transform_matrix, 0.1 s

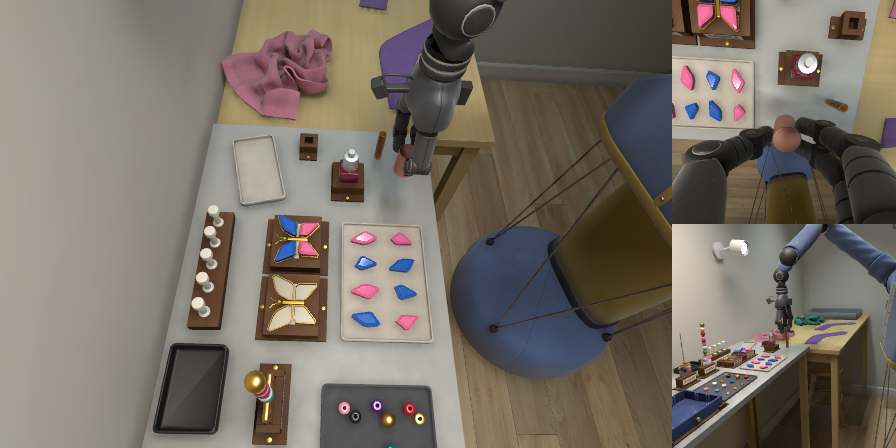R 648 -60 131, 1 -2 -100, -20 -98 2, 24, tips 0 -23 176, 15 23 177, -15 22 178. Camera 873 327 637, -14 -47 -87, -98 18 6
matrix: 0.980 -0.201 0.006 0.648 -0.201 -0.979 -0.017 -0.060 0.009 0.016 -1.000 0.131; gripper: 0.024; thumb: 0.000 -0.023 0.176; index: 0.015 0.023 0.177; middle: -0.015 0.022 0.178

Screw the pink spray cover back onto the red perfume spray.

matrix: 0.987 0.163 0.002 0.663 0.164 -0.986 -0.014 -0.068 0.000 0.014 -1.000 0.156; gripper: 0.009; thumb: 0.000 -0.005 0.169; index: 0.015 0.010 0.173; middle: -0.015 0.009 0.173
